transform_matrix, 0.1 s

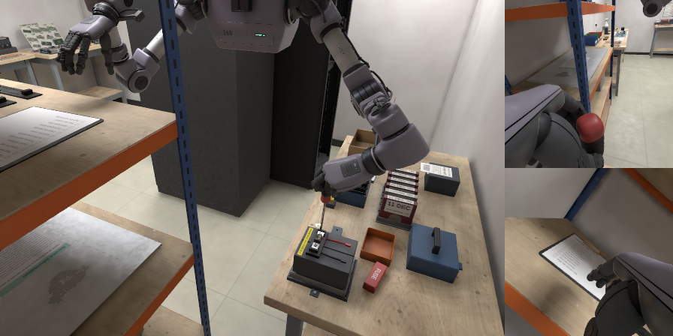R 536 -224 543, 26 -1 -97, 97 5 26, 96, tips 15 -12 123, 26 105 124, 5 106 125, -16 106 122, -40 102 103. L 440 393 291, -42 -27 -86, -53 85 -1, 25, tips 14 -26 124, 22 -66 125, 5 -65 125, -12 -43 56, -28 -41 51. Base. Camera 1144 476 755, -79 -33 -52, -39 92 0
right matrix: -0.049 0.965 0.257 0.536 0.998 0.054 -0.015 -0.224 -0.028 0.256 -0.966 0.543; gripper: 0.096; thumb: 0.015 -0.012 0.123; index: 0.026 0.105 0.124; middle: 0.005 0.106 0.125; ring: -0.016 0.106 0.122; little: -0.040 0.102 0.103
left matrix: -0.738 -0.525 -0.425 0.440 -0.448 0.851 -0.274 0.393 0.505 -0.012 -0.863 0.291; gripper: 0.025; thumb: 0.014 -0.026 0.124; index: 0.022 -0.066 0.125; middle: 0.005 -0.065 0.125; ring: -0.012 -0.043 0.056; little: -0.028 -0.041 0.051
base: 0.000 0.000 0.000

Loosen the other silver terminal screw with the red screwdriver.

right matrix: -0.049 0.965 0.257 0.536 0.998 0.055 -0.014 -0.224 -0.028 0.256 -0.966 0.543
left matrix: -0.574 -0.751 -0.326 0.437 -0.644 0.660 -0.386 0.394 0.505 -0.012 -0.863 0.287; gripper: 0.010; thumb: 0.017 -0.053 0.115; index: 0.021 -0.051 0.121; middle: 0.005 -0.052 0.119; little: -0.028 -0.041 0.050
